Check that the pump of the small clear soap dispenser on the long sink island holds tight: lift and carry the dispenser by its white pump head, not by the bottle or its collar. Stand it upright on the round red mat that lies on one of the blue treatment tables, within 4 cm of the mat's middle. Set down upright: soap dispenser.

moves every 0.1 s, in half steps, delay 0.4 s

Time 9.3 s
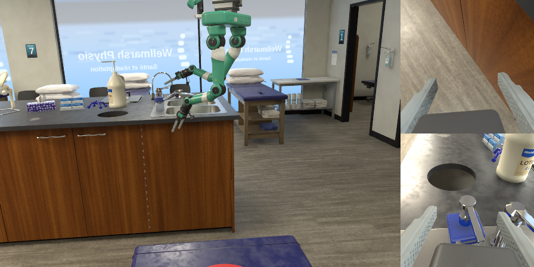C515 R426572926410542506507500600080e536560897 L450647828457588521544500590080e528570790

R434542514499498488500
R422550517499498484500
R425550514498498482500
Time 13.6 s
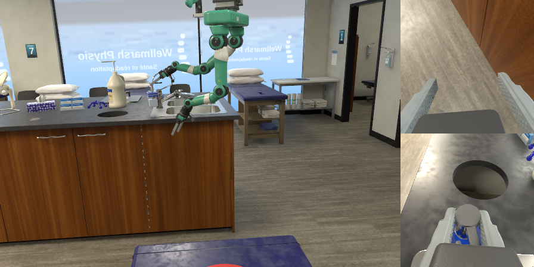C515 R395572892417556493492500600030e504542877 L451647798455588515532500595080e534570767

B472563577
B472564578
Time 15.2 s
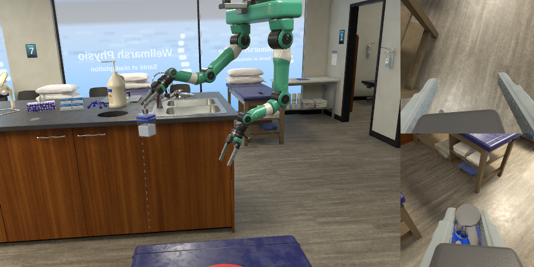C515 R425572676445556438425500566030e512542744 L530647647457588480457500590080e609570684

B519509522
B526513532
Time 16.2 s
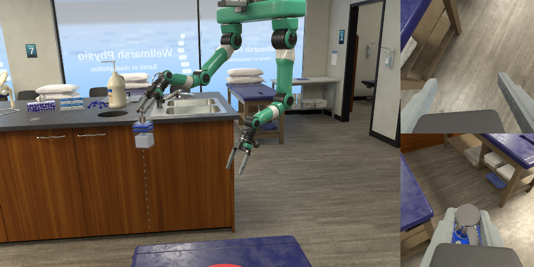C515 R427572625458556428414500550030e498542709 L536647617461588471440500580080e605570669

B561535578
B561535577
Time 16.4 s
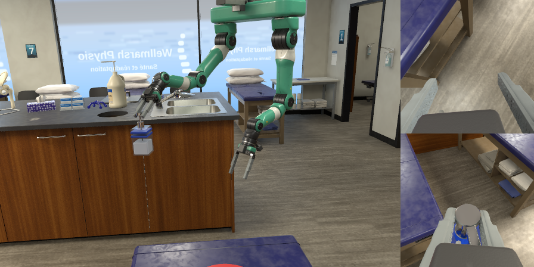C515 R432572591468556424408500539030e491542678 L541647598465588467431500572080e603570655

B559534575
B556532571
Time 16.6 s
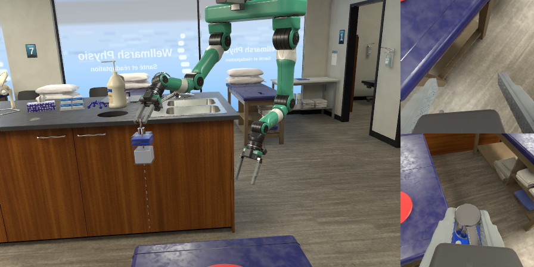C515 R437572570474556421405500531030e490542667 L546647585468588464425500566080e602570650

B553530567
B549527562
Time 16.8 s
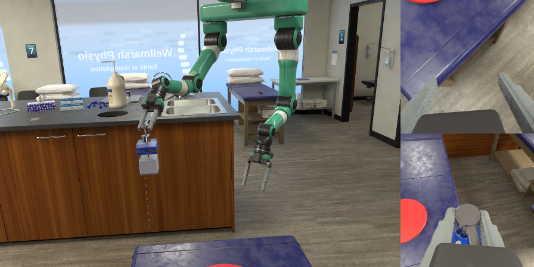C515 R448572540484556419402500519030e489542643 L554646568473588460417500556080e603570640

B544524555
B538520547
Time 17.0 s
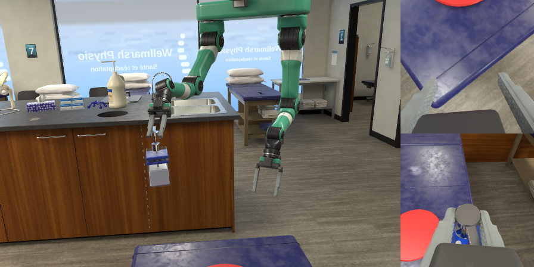C515 R462572513493556417400500508030e490542620 L564646553478588458412500547080e604570630

B531516539
R498498502 B524512530
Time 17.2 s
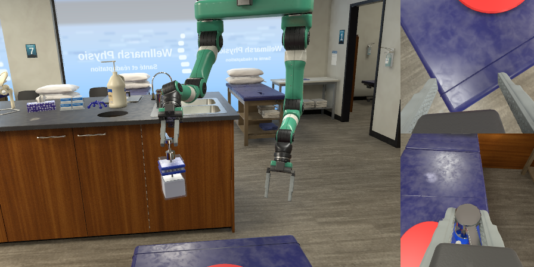C515 R481572486504556417400500496030e497542591 L577647539483588455406500535080e607570618

B517509521
B509505511
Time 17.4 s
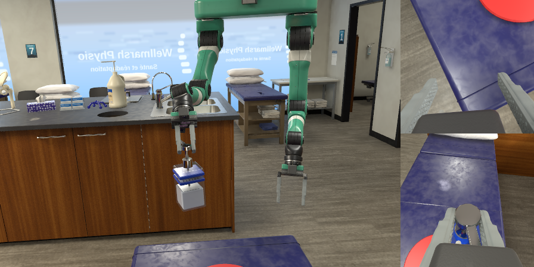C515 R494572470510556418401500488030e501542577 L586646530487588454404500528080e610570612

hold
hold
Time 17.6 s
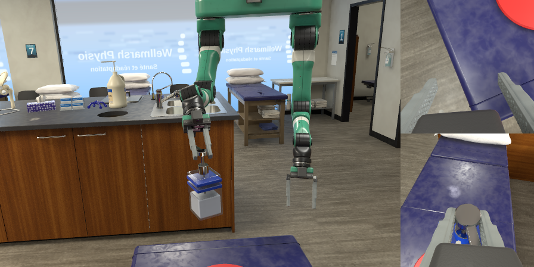C515 R502572461514556418401500483030e503542572 L591646525489588453403500523080e611570610

hold
hold
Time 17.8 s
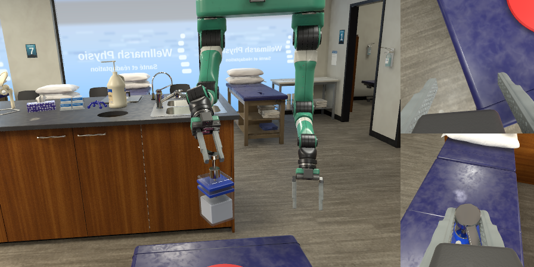C515 R510572454517556419402500479030e506542564 L596646522491588453402500519080e612570606

hold
R500502500 L500504500
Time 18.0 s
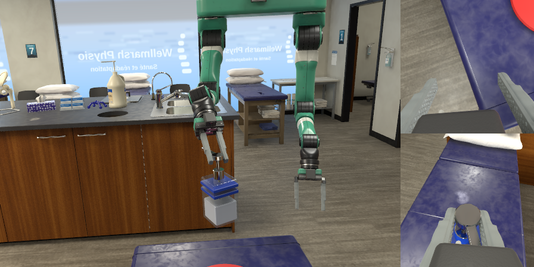C515 R510572454517556419402500479030e506542565 L596647522491588453402500519080e612570607

R500512500e500514500 L500514500e500514500
R500526500e500530500 L500528498e500530500
